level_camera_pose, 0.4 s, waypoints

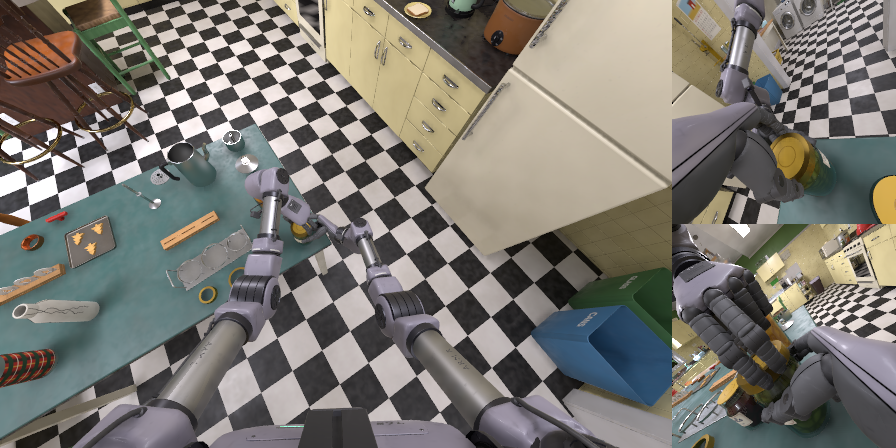R -125 810 292, -93 30 -23, -24 0 97, 69, tips 15 6 126, 24 91 128, 5 90 125, -12 43 56, -28 40 51. L -130 763 293, 0 100 1, -91 0 41, 65, tips 13 -7 124, 24 -88 125, 5 -88 125, -12 -42 57, -28 -39 51. Base. Camera 888, 0 93 37, 100 0 0
R469702323407530477476500597069t500500500i500500500m500500500r500500500l500500500 L467691323500600501409500541065t500500500i500500500m500500500r500500500l500500500 B500500500

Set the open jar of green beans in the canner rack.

R469702323407530477476500597057t500499500i500501500m500501500l500499501 L467691323500600500409500542050t503451486i498526497m500524495r500499499
